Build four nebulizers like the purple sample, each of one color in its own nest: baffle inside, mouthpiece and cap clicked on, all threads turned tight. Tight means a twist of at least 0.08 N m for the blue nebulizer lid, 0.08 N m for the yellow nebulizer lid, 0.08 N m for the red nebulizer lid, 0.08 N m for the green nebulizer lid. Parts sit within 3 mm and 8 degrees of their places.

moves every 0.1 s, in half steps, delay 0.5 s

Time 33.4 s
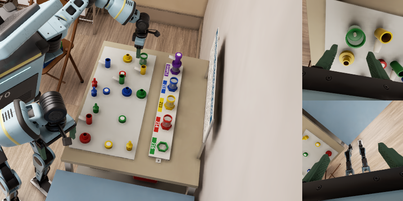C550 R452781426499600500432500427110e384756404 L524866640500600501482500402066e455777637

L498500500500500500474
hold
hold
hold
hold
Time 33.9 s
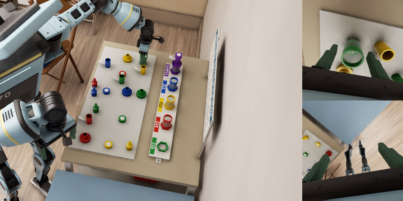C550 R452781426499600500432500427110e384756404 L529874639500600501482501402066e463780633

hold
L502470498500500500496
L501438490
L504412468500502500500e473482514
L508402445500504502500e479486510
L516412419500506502500
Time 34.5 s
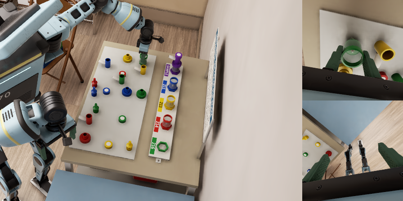C550 R452781426499600500432500427110e384756404 L529874639500600501482501402043e463780633

L518432398500506500500
L521454384500508500500
L523468376500508500500
L523480374500508500500
L523488374500508500500
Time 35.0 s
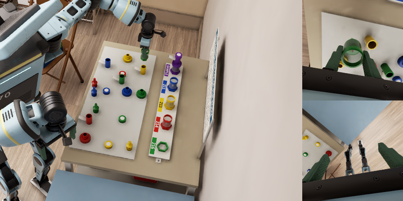C550 R452781426499600500432500427110e385756404 L530860634500600501481501402043e458777636

L523494374498508500500
L523500374498506500500
L525504374500506500500
L525506374500508500500
L523508374500508500500
